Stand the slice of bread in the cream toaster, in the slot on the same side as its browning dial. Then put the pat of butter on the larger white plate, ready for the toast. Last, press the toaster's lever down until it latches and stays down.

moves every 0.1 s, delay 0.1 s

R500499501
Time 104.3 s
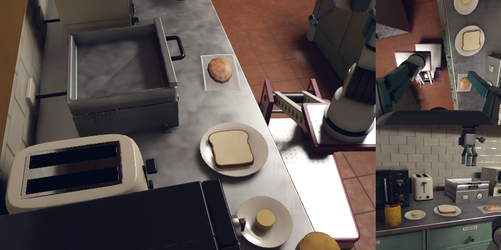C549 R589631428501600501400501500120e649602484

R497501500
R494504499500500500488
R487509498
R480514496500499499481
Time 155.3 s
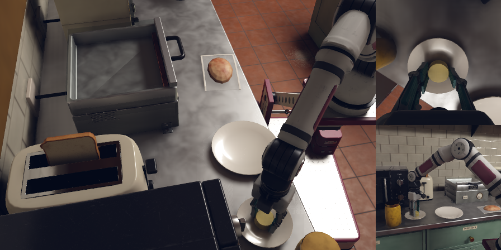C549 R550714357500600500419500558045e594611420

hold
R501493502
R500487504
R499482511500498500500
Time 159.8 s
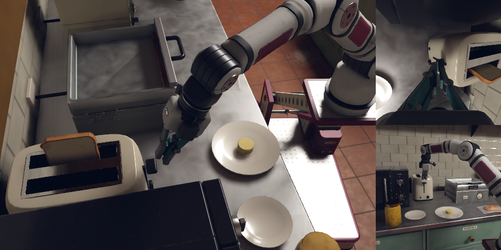C549 R487664370456590493411456487004e581613432

R487498498
R495497500500499502500
R499499501
hold
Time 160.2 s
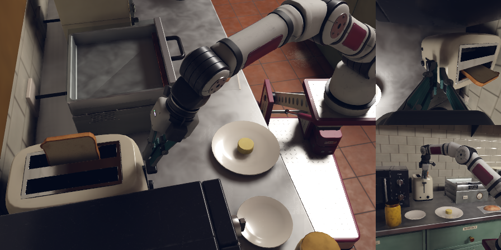C549 R481664370454588492413453485004e577618430

hold
hold
hold
R502498500
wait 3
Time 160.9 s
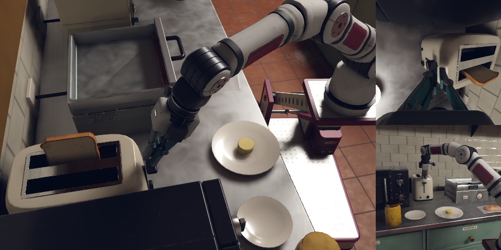C549 R481664370454588492413453485004e577618430

R503503501500500497500
R505508502501500494500
R505514502501501493500
R505516502501500494500
R503516502501500496500
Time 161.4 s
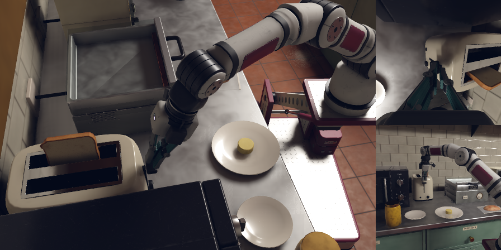C549 R483668370460591493410459485004e575621429

R502515501
R501515500
R501515500
R501515500
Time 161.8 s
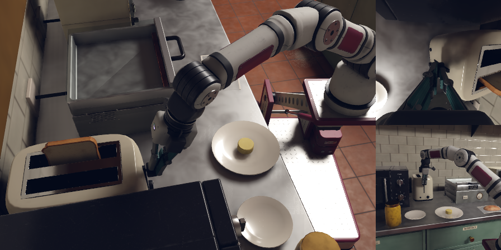C549 R483676370463593494408463485004e574622429

R501516500
R501516500
R500516500e497502504
R500517500
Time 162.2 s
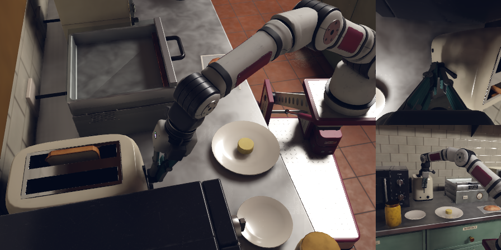C549 R484682370463593494409463485004e574622430

R500517500
R501514500
R501511500
hold
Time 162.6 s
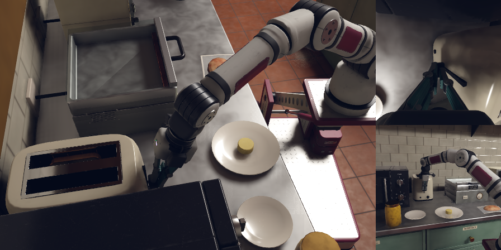C549 R484689370463593494409462485004e573623430

hold
R501499500
hold
R501499500
R501501500
R501504500
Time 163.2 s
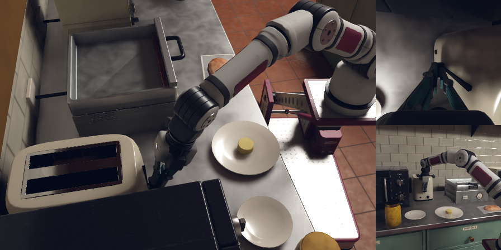C549 R483691370463593494408463485004e573623430

R501505500
R500503501
R500503501
R501503501
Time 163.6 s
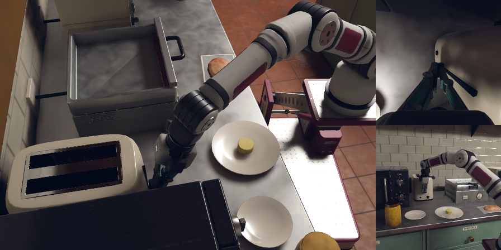C549 R483693370463593494408463485004e572624430

R501506501
R500507501
R500509501
R500499500500500500500
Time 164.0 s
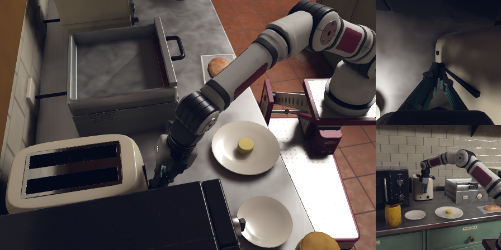C549 R484694370463593494409462485003e573623430

hold
hold
hold
hold
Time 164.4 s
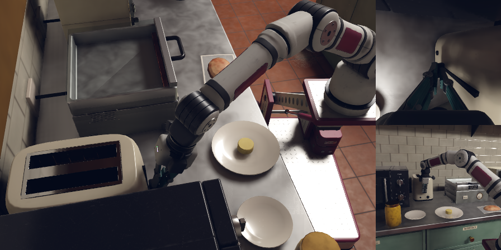C549 R484693370463593494409462485004e573623430

hold
R500492501
R501484501
R506473502
R513466503500500500516
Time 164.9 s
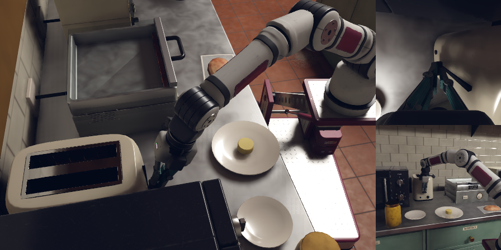C549 R484689370463593494409462485004e573623430

R523464504
R530465505500500500540
R534467506500500500529
R533473507500500500538
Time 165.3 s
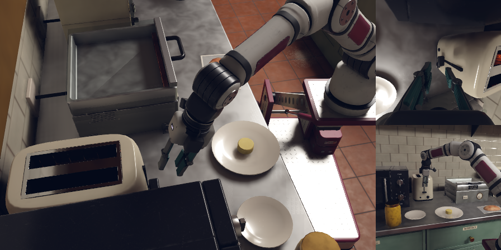C549 R494674372463593494409462485042e581613434

R526480505
R518487503
R509494501
R503497501
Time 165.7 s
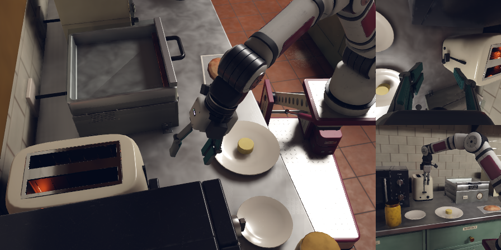C549 R504667373462592494409462485069e590603438

hold
hold
hold
hold
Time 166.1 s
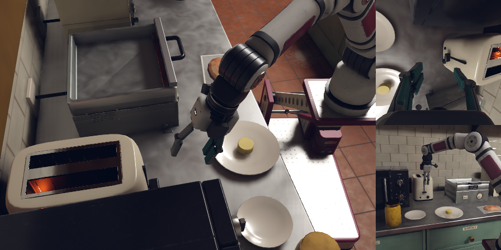C549 R504667373463593494409462485069e590603438

hold
hold
hold
hold
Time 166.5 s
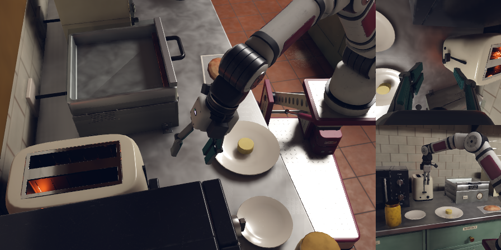C549 R504667373463593494409462485069e590603438

done
